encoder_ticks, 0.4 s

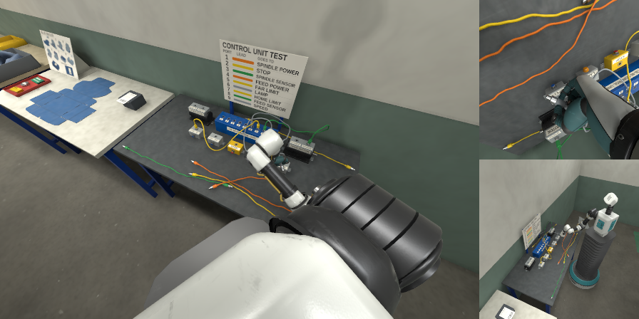R joints -8 23 120 -1 -108 -51, 278 -424 128, -30 -77 -57, 52 37 -77, 3, tips 18 34 106, 19 58 106, 6 46 63, -10 43 56, -22 42 51. Torso joints 438. Base. Head -33 55. Camera 51 -44 730, 48 -31 -82, -54 -84 0
1962,2305,3408,2035,817,1470,3,18,34,106,19,58,106,6,46,63,-10,43,56,-22,42,51,438,0,0,2048,1673,2673

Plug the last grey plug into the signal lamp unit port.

1993,2152,3358,1757,959,1477,0,21,56,92,24,38,93,7,45,62,-11,43,56,-21,42,51,438,0,0,2048,1673,2673
